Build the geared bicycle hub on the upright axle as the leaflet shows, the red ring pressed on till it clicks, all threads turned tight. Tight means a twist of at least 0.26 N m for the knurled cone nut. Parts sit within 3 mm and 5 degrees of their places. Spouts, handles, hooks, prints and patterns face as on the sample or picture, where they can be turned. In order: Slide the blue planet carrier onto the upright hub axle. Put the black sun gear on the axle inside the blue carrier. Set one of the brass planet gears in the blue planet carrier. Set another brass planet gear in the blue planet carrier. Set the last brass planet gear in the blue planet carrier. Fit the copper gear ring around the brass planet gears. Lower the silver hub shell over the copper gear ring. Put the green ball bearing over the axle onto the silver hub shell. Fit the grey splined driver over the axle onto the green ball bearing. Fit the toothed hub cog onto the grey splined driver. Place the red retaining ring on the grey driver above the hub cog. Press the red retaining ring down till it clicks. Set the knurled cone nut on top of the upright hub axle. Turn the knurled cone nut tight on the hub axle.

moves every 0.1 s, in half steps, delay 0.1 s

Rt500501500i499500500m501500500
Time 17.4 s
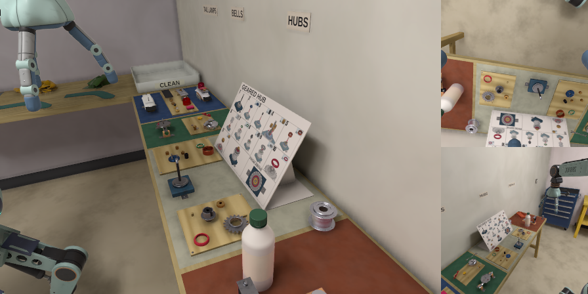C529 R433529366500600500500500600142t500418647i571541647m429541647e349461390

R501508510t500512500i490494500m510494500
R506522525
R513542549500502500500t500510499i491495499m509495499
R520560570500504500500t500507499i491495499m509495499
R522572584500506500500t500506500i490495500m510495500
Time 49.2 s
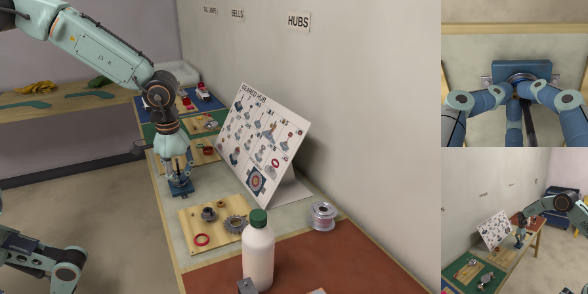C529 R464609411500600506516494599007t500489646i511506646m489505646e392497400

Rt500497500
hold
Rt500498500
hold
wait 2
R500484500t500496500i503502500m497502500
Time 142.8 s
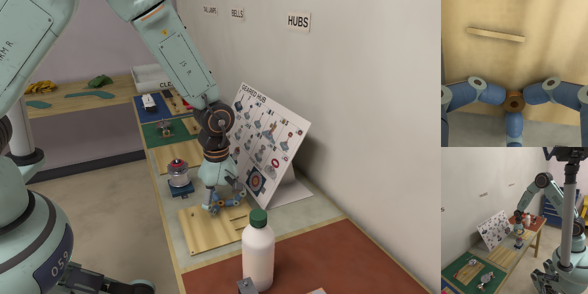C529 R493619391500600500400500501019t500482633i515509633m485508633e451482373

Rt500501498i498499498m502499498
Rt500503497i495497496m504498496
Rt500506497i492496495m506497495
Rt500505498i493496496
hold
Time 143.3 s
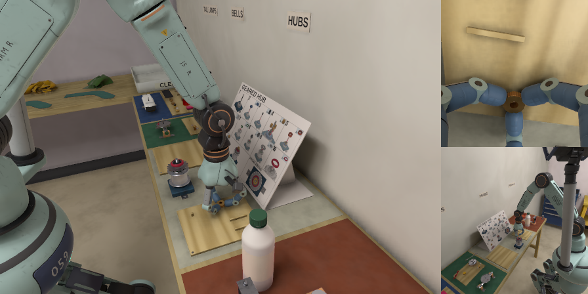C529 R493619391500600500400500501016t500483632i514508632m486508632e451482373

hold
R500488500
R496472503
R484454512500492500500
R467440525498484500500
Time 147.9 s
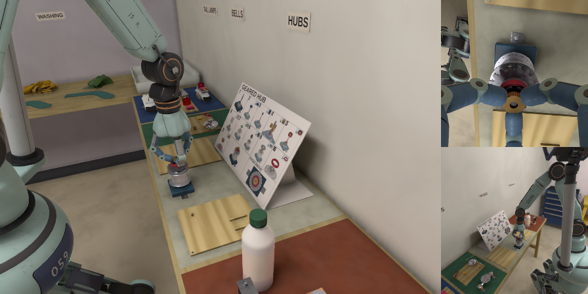C529 R465598413500600500596500472016t500483632i514507632m486507631e427466376

R500498500500620500500
R500498502500620500500
R500498502500620500500
R500498502500616500500
R500498502500620500500
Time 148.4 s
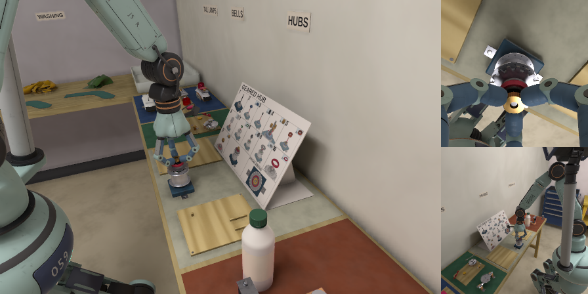C529 R465598413500600500515500401016t500484632i514507632m486507632e427466376

R500498502500618500500
R500498502500608500500
R500498502500568500500
hold
R500498500498504500500
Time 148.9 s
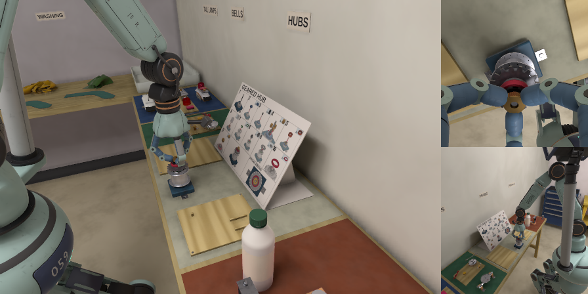C529 R465598413500600501444500417016t500484632i514508632m486508632e427466376

hold
Ri491496495m507494496
Rt500504498i493497496m505496497
R502498502500496500500t500501499i498499499m502499499
R500498502500484500500t500499500i501500500m499501500
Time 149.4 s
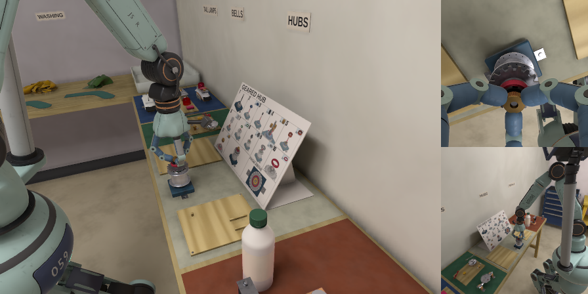C529 R465598413500600500445500417017t500483632i514508632m486508632e427466376

R500498500500444500500t500497500i503501500m498502500
R500498500500404500500t500496499i504501499m497502499
R500500500500384500500t500497500
R500500500500380500500i502501500
R500500500500382500500m498501501
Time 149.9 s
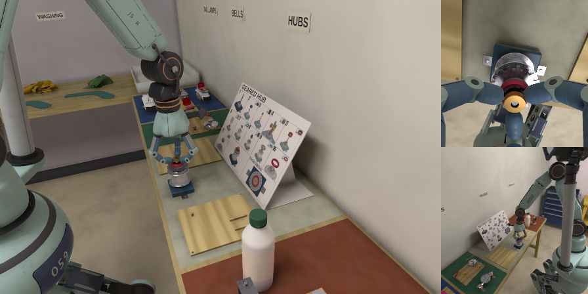C529 R465598413500600500526500403025t500479632i518510632m482510632e427465376

R500500500500382500500i501501501
R500500500500380500500t500499501
R500500500500380500500
R500500500500382502500
R500500500500380502500
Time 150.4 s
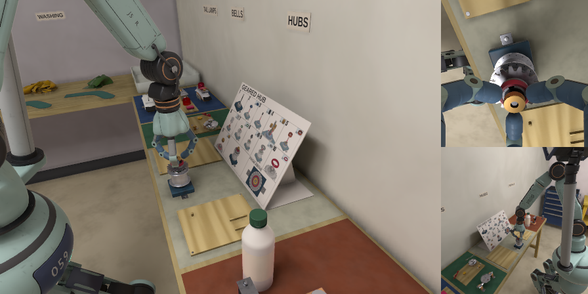C529 R465597413500600500598500481027t500478633i519510633m481511633e427465376

R500500500500382500500
R500500500500382500500
R500500500500380500500
R500500500500384500500
R500500500500382500500
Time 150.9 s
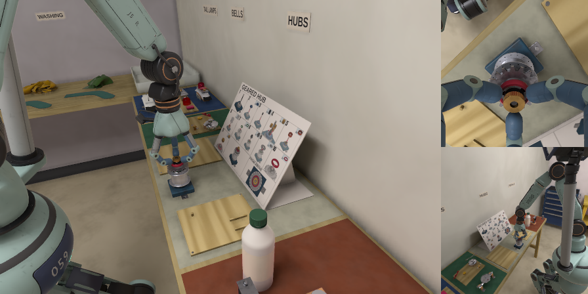C529 R465597413500600500560500580028t500478633i519510633m481511633e427465376

R500500500500382500500
R500500500500382500500
R500500500500382500500
R500500500500382500500
R500500500500382500500
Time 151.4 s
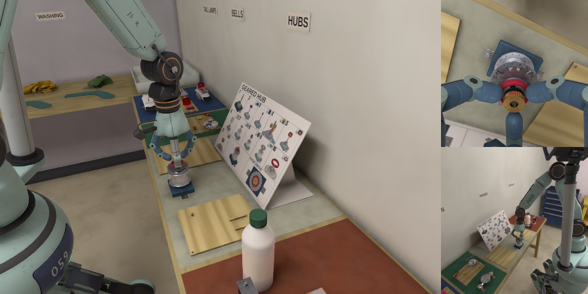C529 R465597413500600500454500589028t500478633i519510633m481511633e427465376

R500500500500380500500
R500500500500382500500
R500500500500382500500
R500500500500380500500t500506500i495498500m504498500
R500500500500382498500
